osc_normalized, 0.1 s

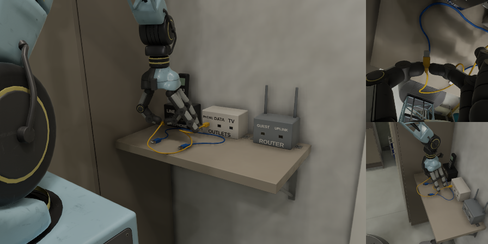R 644 261 52, 4 2 -100, 40 -92 -1, 6, tips 0 -17 157, 30 98 175, 0 13 159, -30 108 170. Camera -29 -351 329, 75 59 -29, 61 -79 -3

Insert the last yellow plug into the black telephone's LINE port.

[0.053, 0.066, -0.017, 0.020, -0.060, -0.173, 1.00, 0.000, 0.000, 0.000, 0.000, 0.000, 0.000, 0.000, 0.000, 0.000, 0.000, 0.000, 0.000]
